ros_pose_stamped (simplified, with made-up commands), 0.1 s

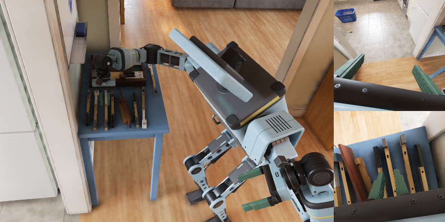R 553 -388 90, 11 36 -92, 96 -27 0, 22. L 345 413 352, 76 -31 -57, -51 -83 -23, 110. Base. Camera 802 710 1095, -35 -64 -68, -91 42 8
right_pose: {position: {x: 0.5531, y: -0.3877, z: 0.0903}, orientation: {x: -0.782, y: -0.592, z: -0.156, w: 0.115}}
right_gripper: {position: 0.0219}
left_pose: {position: {x: 0.3453, y: 0.4126, z: 0.3518}, orientation: {x: 0.835, y: -0.293, z: 0.465, w: 0.025}}
left_gripper: {position: 0.1100}
base: {forward: 0.0000, left: 0.0000, turn_left: 0.000}

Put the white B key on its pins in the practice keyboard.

right_pose: {position: {x: 0.5531, y: -0.3876, z: 0.0833}, orientation: {x: -0.783, y: -0.593, z: -0.153, w: 0.112}}
left_pose: {position: {x: 0.3453, y: 0.4125, z: 0.3517}, orientation: {x: 0.835, y: -0.293, z: 0.465, w: 0.025}}
base: {forward: -0.0001, left: -0.0001, turn_left: 0.000}
